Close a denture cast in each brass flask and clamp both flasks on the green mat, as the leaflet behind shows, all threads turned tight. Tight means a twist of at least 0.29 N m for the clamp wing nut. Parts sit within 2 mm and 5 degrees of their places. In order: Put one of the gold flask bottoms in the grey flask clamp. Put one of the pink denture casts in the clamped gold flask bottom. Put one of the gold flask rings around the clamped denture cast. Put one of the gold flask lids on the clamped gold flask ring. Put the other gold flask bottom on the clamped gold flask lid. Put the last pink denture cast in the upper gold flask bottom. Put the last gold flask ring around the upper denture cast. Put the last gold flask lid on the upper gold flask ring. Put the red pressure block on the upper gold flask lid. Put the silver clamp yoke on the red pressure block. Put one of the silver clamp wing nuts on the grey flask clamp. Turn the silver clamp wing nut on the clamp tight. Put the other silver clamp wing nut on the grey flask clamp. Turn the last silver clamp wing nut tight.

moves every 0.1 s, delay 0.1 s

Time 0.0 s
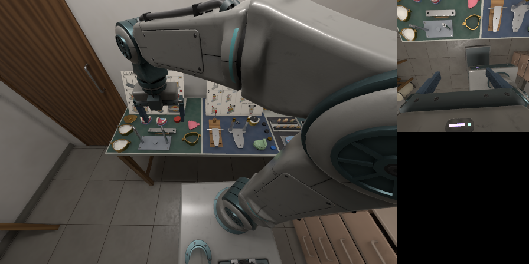C553 R470582327500600500600500504110e535515268 E498554

hold
B500500502
B502500507
B504500514
B506500522
B507500529
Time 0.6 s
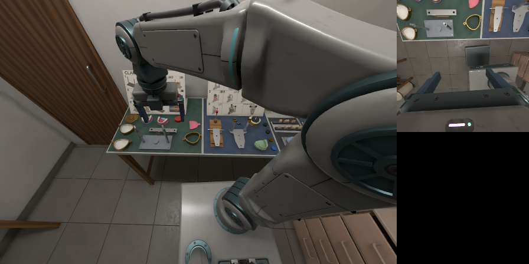C553 R470582327500600500600500504110e535515268 E498554

B509500536
B511500541
R499500500 B513501547
B514501553
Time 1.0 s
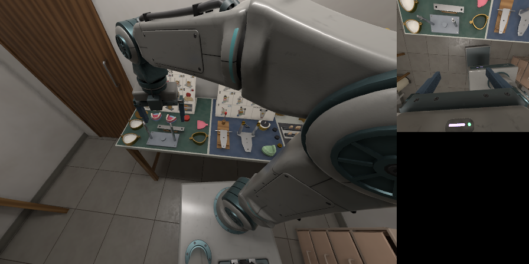C553 R470582327500600500600500504110e535515268 E498554

B516501558
B517501562
B518501567
B519501572
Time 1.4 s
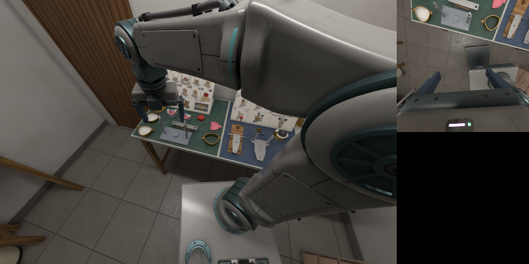C553 R470582327500600500600500504110e535515268 E498554

R500500499 B520502576
B521502579
B522502581
B522502582
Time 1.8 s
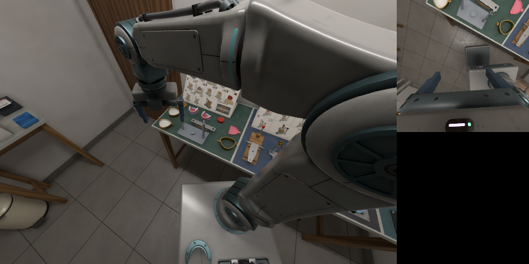C553 R470582327500600500600500504110e535515268 E498554

B522502584
B522502584
B523502584
B523502584
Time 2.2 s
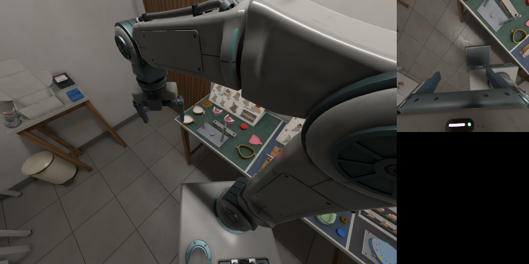C553 R470582327500600500600500504110e535515268 E498554

B523502584
B522502582
B521502580
B521502577
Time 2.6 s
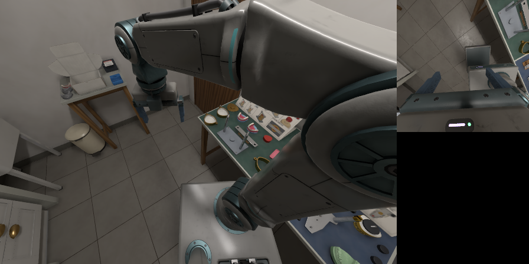C553 R470582327500600500600500504110e535515268 E498554

B520502574
B519502570
B518502566
B517502562
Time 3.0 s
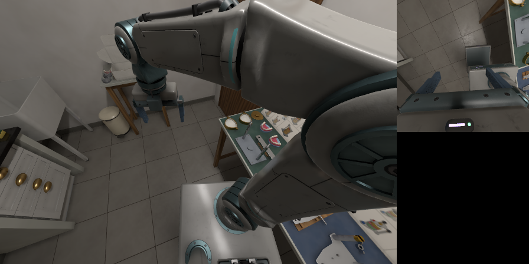C553 R470582327500600500600500504110e535515268 E498554

B515502557
B514502551
B512501545
B510501540
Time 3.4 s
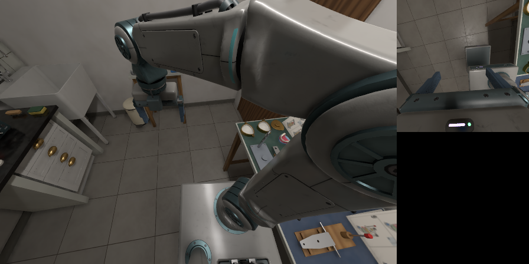C553 R470582327500600500600500504110e535515268 E498554

B509501534
B507501529
R501500501 B505501521
B504501515
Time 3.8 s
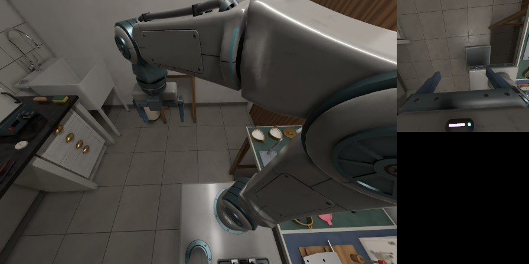C553 R470582327500600500600500504110e535515268 E498554

B502501508
hold
hold
hold
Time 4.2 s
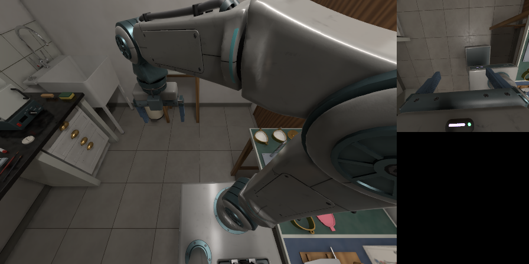C553 R470582327500600500600500504110e535515268 E498554

hold
B500500500 E498500
E483500
E456500
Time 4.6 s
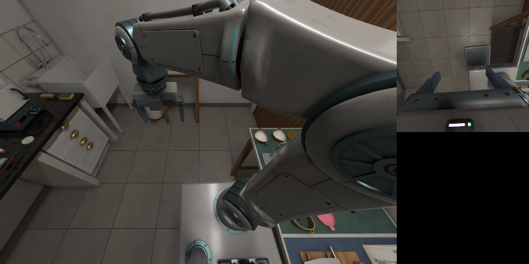C553 R469582327500600500600500504110e535515268 E497554

E423500
E391500
E367500
E353500
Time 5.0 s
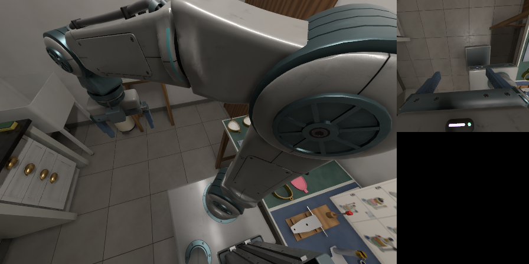C553 R440582312500600500593500537110e522515278 E478554

E350500
E358500
E377500
E405500
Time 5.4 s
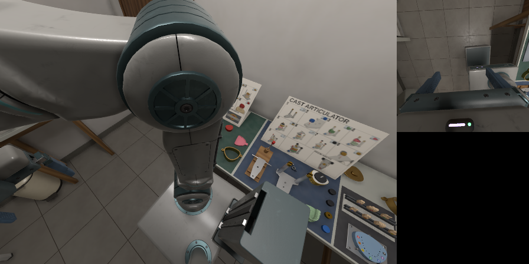C553 R405582263500600500553500585110e491515283 E442554

E441500
hold
hold
hold
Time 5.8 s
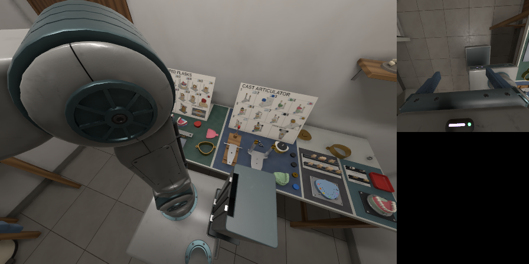C553 R401582237500600500529500596110e479515280 E427554

hold
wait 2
R500507512500502500500
R500515526500504500494
R500521538500506500500
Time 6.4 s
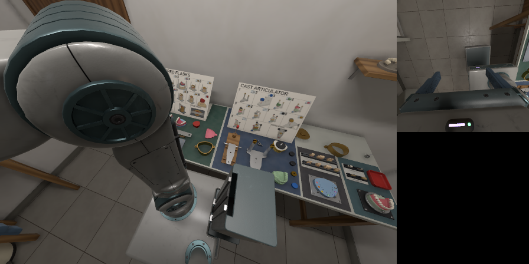C553 R401583239500600500530500596110e479515280 E426554

R499524543500507500500
R499526545500507500500
R499526546500507500500
R500526547500507500500
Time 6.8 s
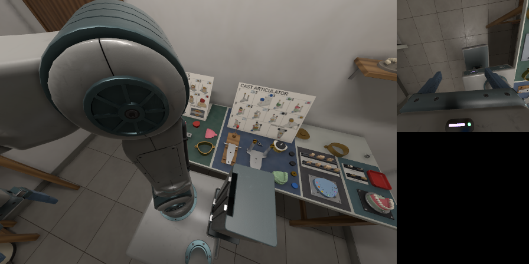C553 R401594256500600500539500592104e483515282 E426554

R499527546500507500500
R499527546501507500500
R499527546501507500500
R499526546500507500500
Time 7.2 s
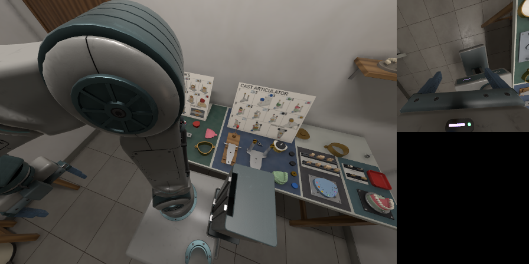C553 R400605276500600500548500588104e483515283 E426554

R499526546500507500500
R499526546501507500500
R499526546501507500500
R499526546500507500500
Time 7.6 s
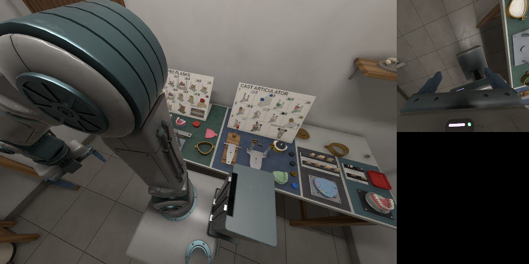C553 R400617296500600500557500582104e476515282 E426554

R499527546500508500500
R498526546501508501500
R499526546501507501500
R499526546501507500500
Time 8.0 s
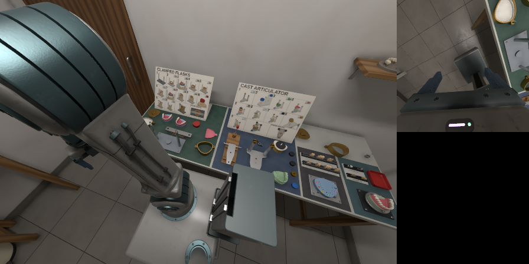C553 R399628316500600499566500575104e462516284 E426554

R499526546501507500500
R498526546500507500500
R499526546500507500500
R499527546501507500500
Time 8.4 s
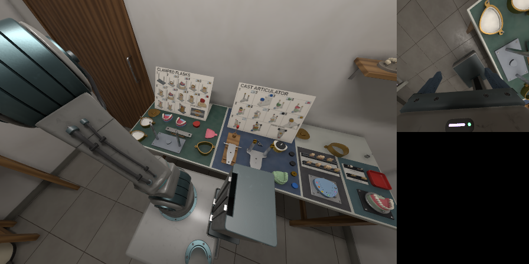C553 R399640336500600499574500568104e445521291 E426554

R499527546501507500500
R499526546500508501500
R499526546500508501500e473525531
R499526546501507500500e476527531
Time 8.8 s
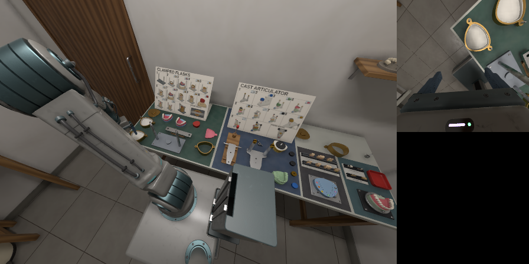C553 R398652356500600499581500559104e431530304 E426554

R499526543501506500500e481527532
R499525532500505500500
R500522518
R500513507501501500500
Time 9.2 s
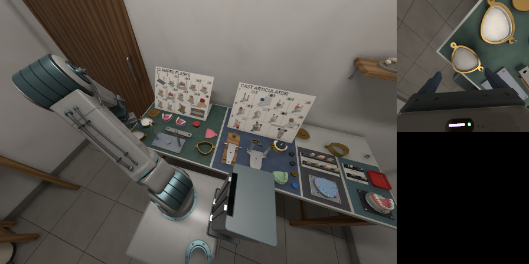C553 R398663374500600499586500551104e422542317 E426554

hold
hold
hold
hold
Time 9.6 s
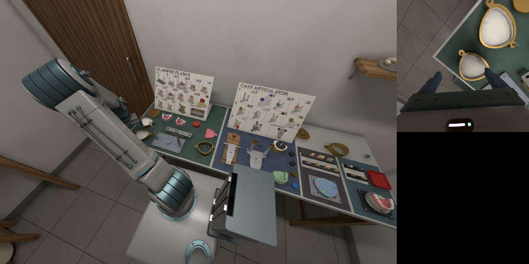C553 R398666376500600500586500551104e421544320 E426554

R504508500
R508518501
R507524501
R502525501
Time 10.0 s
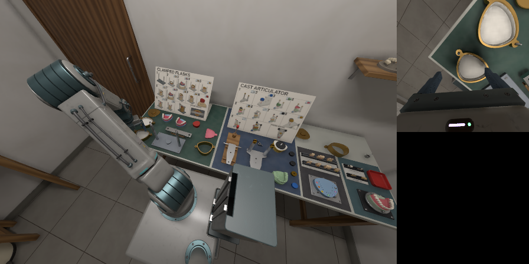C553 R400671376500600500586500551104e421545321 E426554

R500522499
R499519499500500501500
R499520499
R499519499496500503460
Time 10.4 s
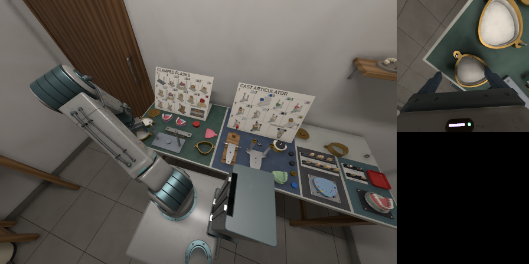C553 R400675377503600504587496550103e417549324 E426554

R499518499495500504460
R497517497494499505460
R498518495494499505460
R498518495494499505460
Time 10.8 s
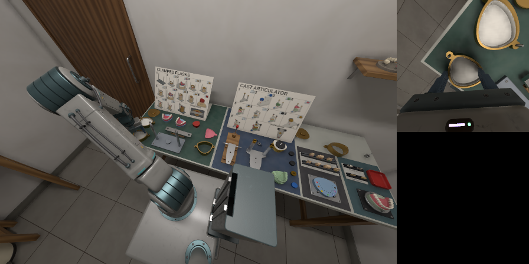C553 R400675378504600505587494550072e416549322 E426554

R498518495494499505460
hold
hold
hold
hold
hold
hold
hold
hold
hold
hold
hold
R498518495
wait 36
R498518495493500505531
hold
hold
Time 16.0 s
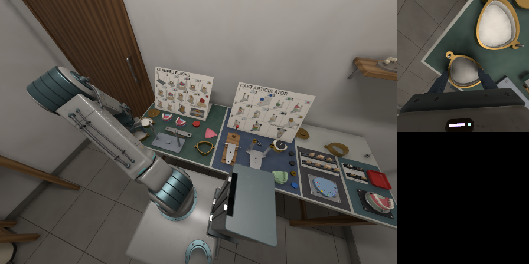C553 R400675378504600505587494550072e416549322 E426554

hold
R499517496494499505500
hold
R499517496
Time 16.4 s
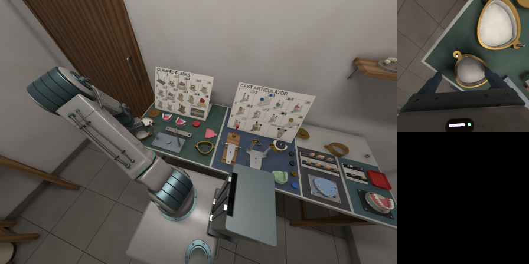C553 R400676378504600505586493550104e416549322 E426554

hold
hold
R499503496
R499488496
R499476497
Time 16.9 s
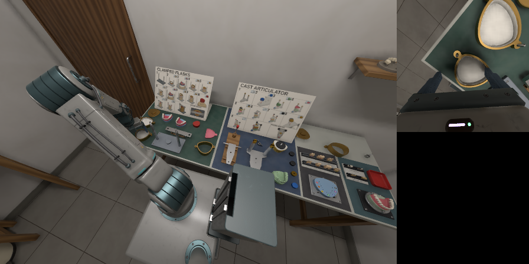C553 R401675376504600503586495551103e417549321 E426554

R500470499
R500482499
R499494500
hold
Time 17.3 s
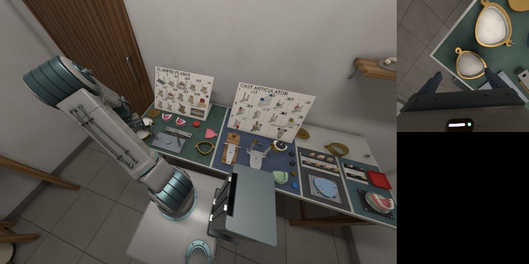C553 R401666376500600500586500551103e423543320 E426554

hold
R500501500
hold
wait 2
R509503503
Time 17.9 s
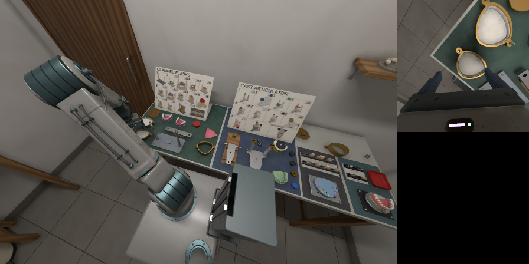C553 R400666376500600500586500551103e423543320 E426554

R517506506
R517512506
R510519504
R504524502
